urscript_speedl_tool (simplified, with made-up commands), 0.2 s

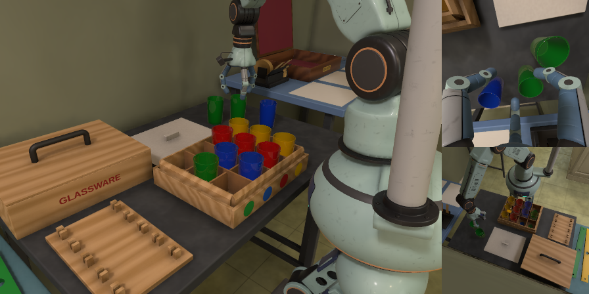R 72 357 1094, 0 100 0, -18 0 98, 71, tips 0 -44 146, 38 22 147, -37 21 146. Base. Camera 482, 1 46 89, 100 -3 0

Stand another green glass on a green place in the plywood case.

speedl(in_tool([-0.037, 0.156, 0.019, 0.00, 0.00, 0.00]), a=5)
rq_move(127)
set_thumb([0.000, 0.000, 0.000])
set_index([0.000, 0.000, 0.000])
set_middle([0.000, 0.000, 0.000])
set_base([0.000, 0.000, 0.00])
